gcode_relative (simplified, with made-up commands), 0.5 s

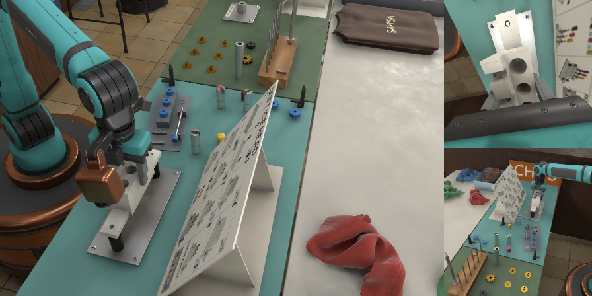R 663 -283 919, 0 0 -100, 99 10 0, 58. Camera 1051 -754 1572, -25 67 -70, 93 36 0

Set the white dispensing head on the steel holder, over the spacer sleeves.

G91 G1 X-0.1 Y0.2 Z-10.9 A0.0 B0.0 C0.0 S47.9
